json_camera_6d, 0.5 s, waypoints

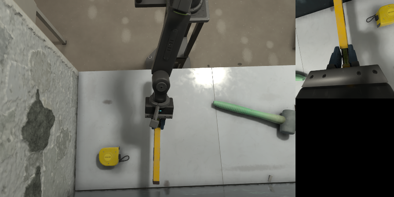R 37 93 820, -3 79 61, -100 -3 -1, 22. Camera 943, 1 -20 -98
{"arm": {"position": [0.037, 0.093, 0.820], "rotation": [-0.014, 0.611, -0.792, -1.000, -0.031, -0.006], "gripper": 0.022}}

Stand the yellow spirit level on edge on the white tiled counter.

{"arm": {"position": [-0.021, 0.036, 0.829], "rotation": [-0.432, 0.477, -0.766, -0.818, -0.565, 0.110], "gripper": 0.000}}
